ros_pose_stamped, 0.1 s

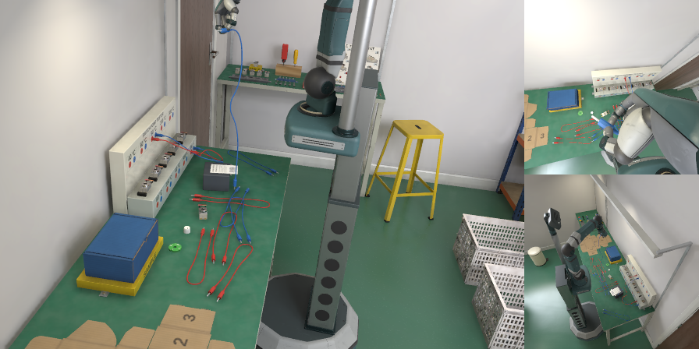R 344 262 1506, -27 54 -80, 69 -47 -55, 1, tips 18 34 108, 19 53 110, 7 46 63. Base. Camera -49 1718 1824, 15 -87 -47, -97 -21 8
pose: {position: {x: 0.3441, y: 0.2616, z: 1.5059}, orientation: {x: -0.856, y: -0.406, z: 0.005, w: 0.320}}
gripper: {position: 0.0006}
thumb: {thumb_x: 0.0184, thumb_y: 0.0337, thumb_z: 0.1076}
index: {index_x: 0.0189, index_y: 0.0532, index_z: 0.1100}
middle: {middle_x: 0.0067, middle_y: 0.0456, middle_z: 0.0627}
base: {forward: 0.0000, left: 0.0000, turn_left: 0.000}

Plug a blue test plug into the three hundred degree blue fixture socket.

pose: {position: {x: 0.3677, y: 0.2008, z: 1.5227}, orientation: {x: -0.890, y: -0.331, z: 0.016, w: 0.313}}
gripper: {position: 0.0000}
thumb: {thumb_x: 0.0206, thumb_y: 0.0592, thumb_z: 0.0876}
index: {index_x: 0.0258, index_y: 0.0251, index_z: 0.0819}
middle: {middle_x: 0.0067, middle_y: 0.0455, middle_z: 0.0629}
base: {forward: -0.0001, left: 0.0000, turn_left: 0.000}
